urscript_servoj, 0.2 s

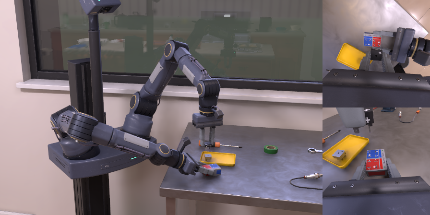R joints 7 72 42 89 49 3 56, 550 179 23, 29 86 -42, 95 -33 0, 49. L joints -13 34 -5 77 -18 73 -5, 538 183 135, 0 0 -100, -33 -94 0, 28. Torso joints 483. Camera 1600 -824 744, -77 57 -30, 59 80 -1
servoj([0.1200, 1.2627, 0.7303, 1.5452, 0.8600, 0.0458, 0.9851]) # right
rq_move(141) # right
servoj([-0.2301, 0.6004, -0.0945, 1.3354, -0.3081, 1.2731, -0.0892]) # left
rq_move(191) # left
set_torso([0.483])

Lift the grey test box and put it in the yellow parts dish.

servoj([0.0854, 1.2007, 0.7007, 1.5536, 0.8871, 0.0697, 1.0237]) # right
rq_move(163) # right
servoj([-0.2303, 0.5995, -0.0945, 1.3364, -0.3082, 1.2728, -0.0891]) # left
rq_move(255) # left
